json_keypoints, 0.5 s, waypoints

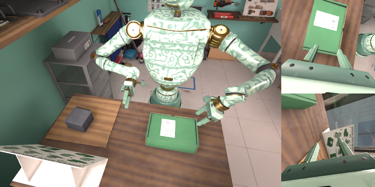R 447 -216 165, 94 2 -34, 34 0 94, 59. L 475 179 175, 2 -50 -86, -100 -2 -2, 60. Base. Camera 1017 1 838, -70 -16 -70, -21 98 -1
{"right": {"points": [334.8, -218.2, 205.9, 433.7, -215.8, 127.3, 461.1, -215.6, 201.9]}, "left": {"points": [471.7, 239.3, 279.0, 434.7, 178.1, 174.7, 514.4, 179.8, 175.9]}, "base": [0.0, 0.0, 0.000]}

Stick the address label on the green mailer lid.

{"right": {"points": [335.4, -218.2, 205.7, 434.3, -216.0, 127.0, 461.7, -215.7, 201.6]}, "left": {"points": [475.7, 293.4, 293.6, 438.6, 232.2, 189.4, 518.4, 233.8, 190.5]}}
